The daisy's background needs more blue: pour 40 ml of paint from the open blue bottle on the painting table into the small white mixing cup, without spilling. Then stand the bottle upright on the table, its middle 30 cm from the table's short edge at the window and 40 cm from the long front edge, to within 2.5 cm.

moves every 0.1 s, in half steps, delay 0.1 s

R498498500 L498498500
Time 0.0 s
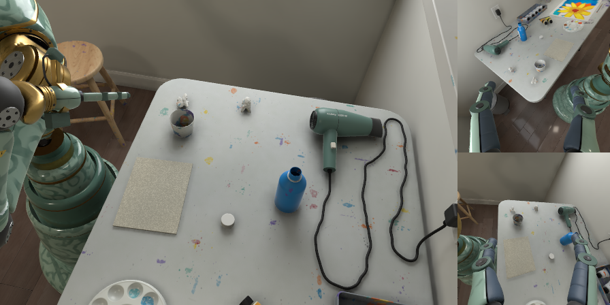C552 R452603359545557569589470467083t500451596i500549597e406634316 L442610479545559433411519458083t500550596i500451597e379629516

R498494500e486488499 L498492500
R496480498e460460500 L496478498e507488495
R494462497e448436499 L496462498e509476491
R496450500e454424497 L496450500e509462491
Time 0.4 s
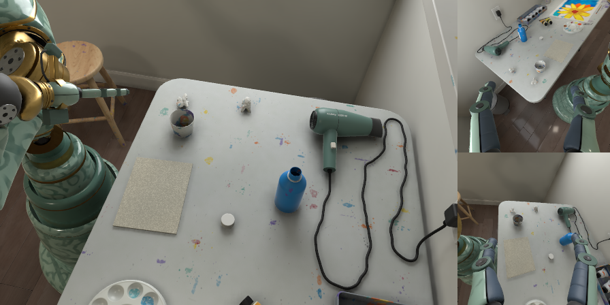C552 R451599359545557569589470467083t500450596i500549597e399626316 L442605479545559433411519458083t500550596i500451597e381626515

R498446500e466422497 L498446500e509456493
R500446500e474426497 L498446500e511456493
R498452500e478434498 L500452500e507460493
R498464500e478446502 L500466500e499466494
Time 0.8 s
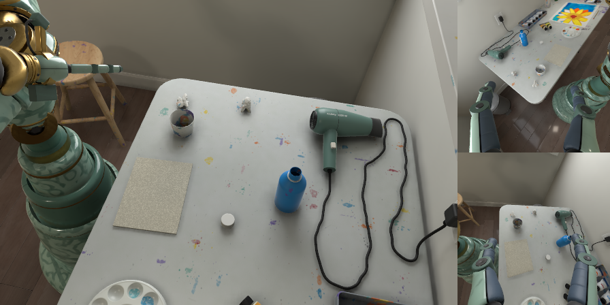C552 R451588359545557569589470467083t500450596i500549597e393610315 L442594479544559433411519458083t500550596i500451597e383617513

R498482500e482466502 L498484500e496482496
Re490486501 Le498496498
hold
hold
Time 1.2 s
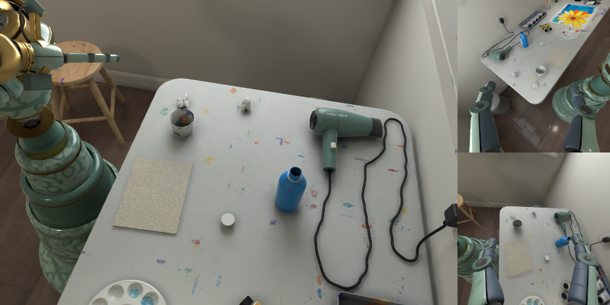C552 R451586359545557569589470467083t500450596i500549597e390606316 L442592479544559433411519458083t500550596i500451597e382615513

hold
R520496498500508502500e523496492
R546494501500516502500e537484488
R575496510500524504500e542456486
